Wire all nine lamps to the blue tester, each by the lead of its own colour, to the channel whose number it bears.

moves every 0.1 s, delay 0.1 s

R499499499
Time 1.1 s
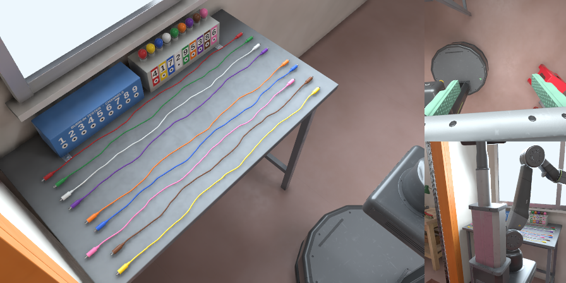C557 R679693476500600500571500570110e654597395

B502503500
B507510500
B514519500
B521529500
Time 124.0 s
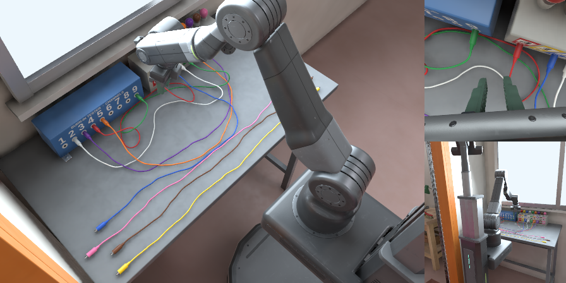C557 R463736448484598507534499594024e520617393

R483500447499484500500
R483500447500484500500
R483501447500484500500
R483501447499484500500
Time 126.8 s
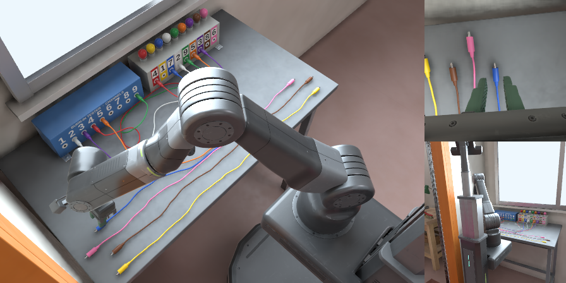C557 R428747349488599488430500571024e502624347

R500522500500501501500
R501516500
R501510500
R501504500500500500500
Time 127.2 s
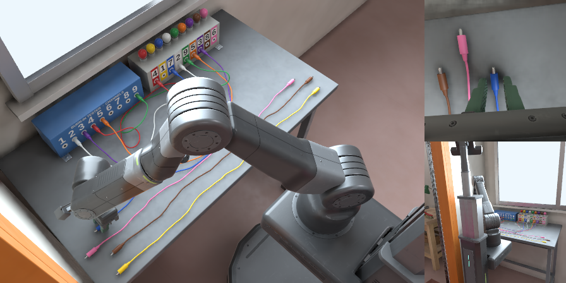C557 R427756349487598488431500572024e497629347

hold
R501499500
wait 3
R502499500
R502499501
R502499501
hold
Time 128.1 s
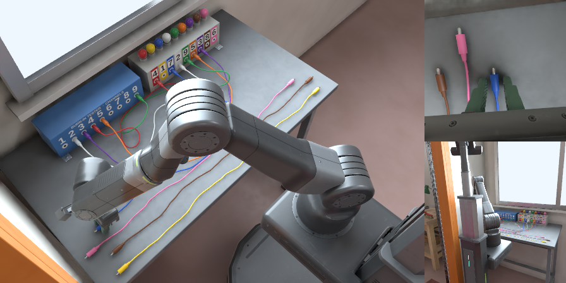C557 R427757349488599488431500572024e497630347

hold
R501499500500500500476
hold
hold
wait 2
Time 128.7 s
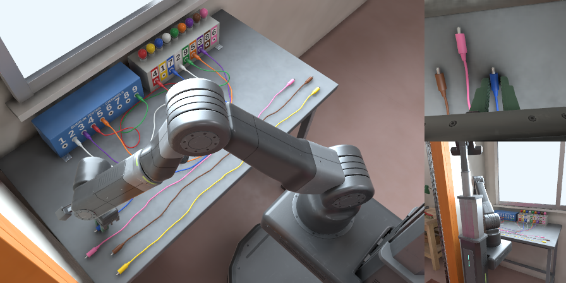C557 R427757349488599488431500572011e497630347

hold
R502498501500501500500
R504493504500505500500
R506486508500509500500
R507480513500514500500
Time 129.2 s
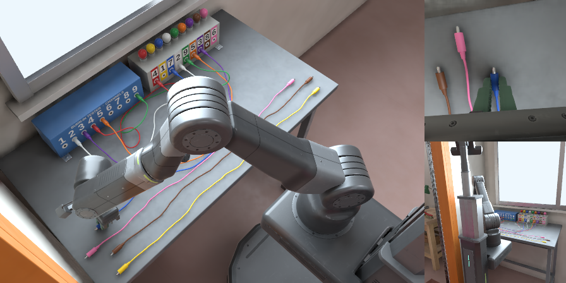C557 R428755350487599489435500576010e497629347

R508476518500517500500
R509475523500519500500
R509475527500519500500
R509477533501518500500
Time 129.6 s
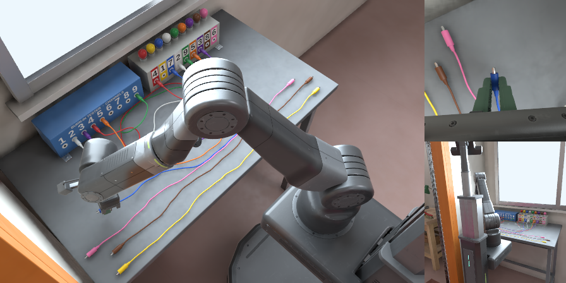C557 R432744360485599492459501591010e506620352

R507479538501518500500
R506484542500519500500
R505488545500519500500
R505492548500519500500
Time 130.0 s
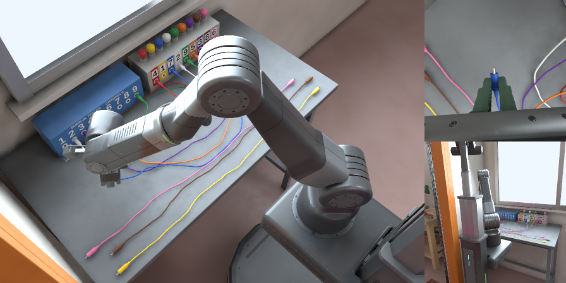C557 R434738375483599496482500598010e510617357

R504494550501519500500
R503496551501519500500
R503498551500518500500
R503499551500518500500
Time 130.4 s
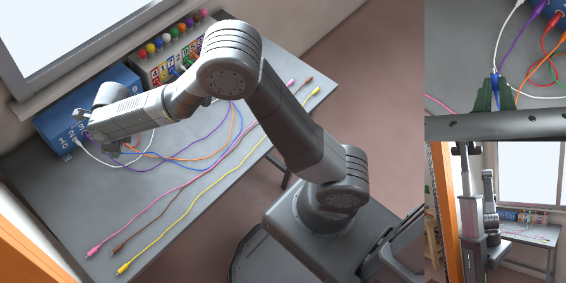C557 R435736396483599502510500599010e510617366

R503499550501519500500
R502500548501519500500
R502502545501519501500
R501507542501518501500
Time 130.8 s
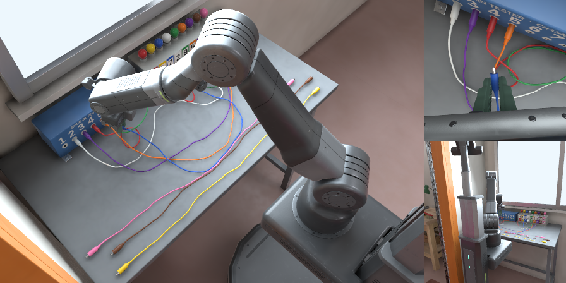C557 R436736417485599506537500593010e509620376

R501510538500518500500
R501517533500519500500
R501522528501518500500
R501521520501515500500
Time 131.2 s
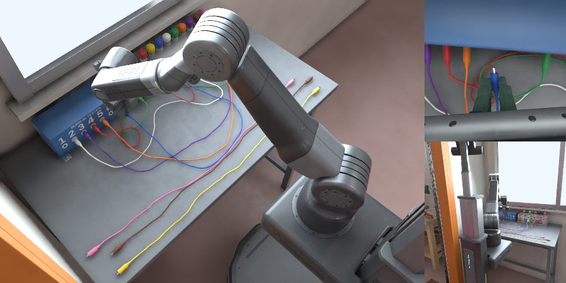C557 R436742433487599510561500579010e505626384

R501517512500511501500
R502509505
hold
R501499500500500500500
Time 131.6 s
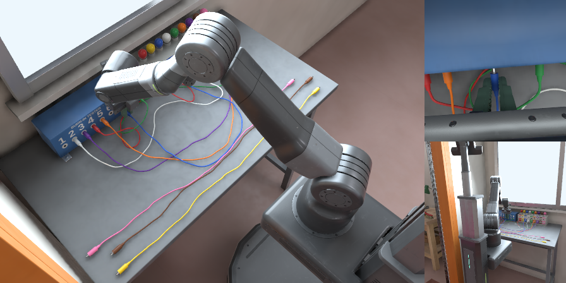C557 R437748438488598512571500571010e501631388

hold
hold
R499499501
R496499503
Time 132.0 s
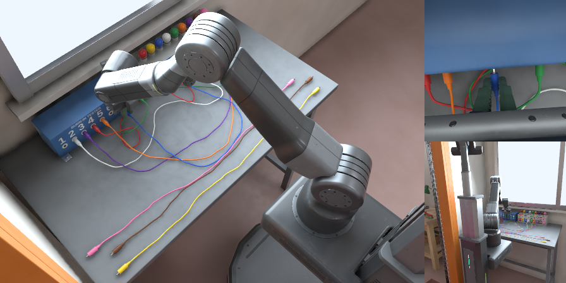C557 R436748438488599512571500571010e501632388

R495499504
R496499505
R497498505
R495499506
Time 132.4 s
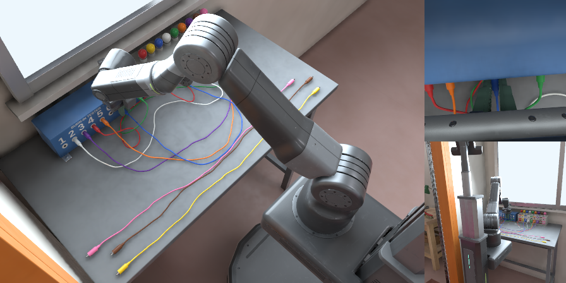C557 R434748440488599512571500571010e500633389

R494499508
R493499509
R494499507
hold
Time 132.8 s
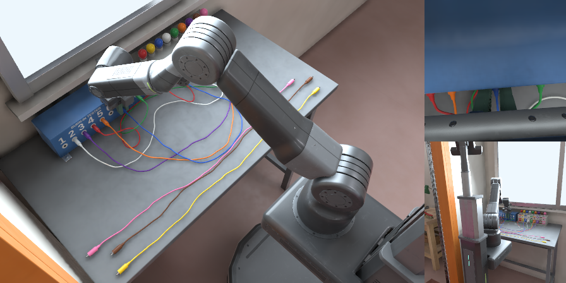C557 R433748441489599511571500571010e499635390

hold
R499499503
R502499500
hold
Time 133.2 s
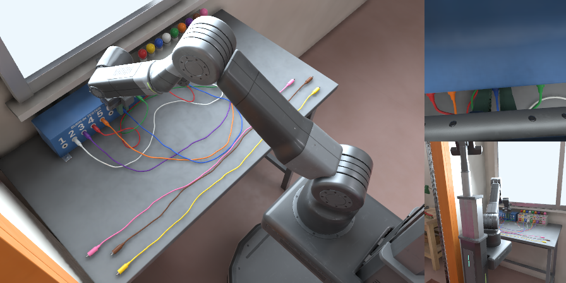C557 R433748441489599511571500571010e499635390

R502499500
hold
hold
R502499500501500500514
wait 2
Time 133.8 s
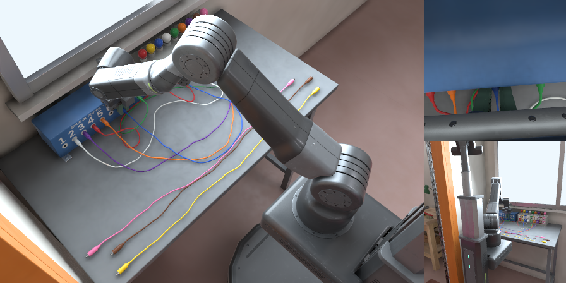C557 R433748441488599512571500571010e500634390

hold
hold
hold
R501494497500498500500
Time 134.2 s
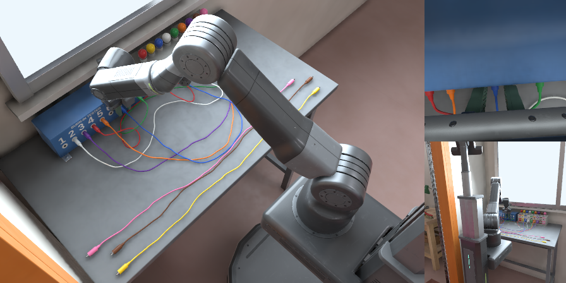C557 R433748441488598513571500571024e500634390

R502486490500493500500
R502479482500488500500
R502477474500484500500
R500479466500482500500
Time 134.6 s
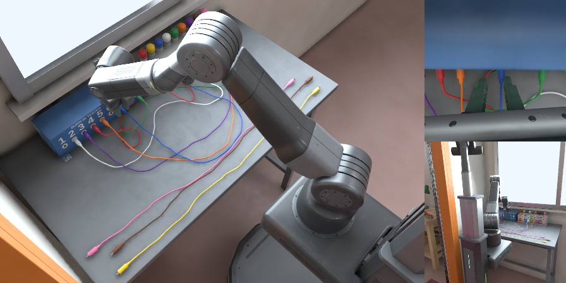C557 R434742435487598511561499579024e502630387

R499485460499481500500
R498490456499481500500
R498494453500481500500
R497497449500481500500
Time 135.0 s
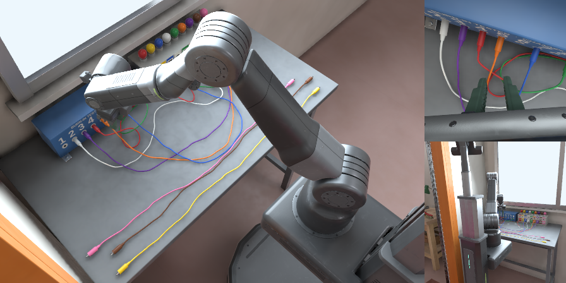C557 R432737418484599506537500593024e506623379

R497499446500481500500
R497500445500481500500
R497500445499482500500
R497501445499482500500
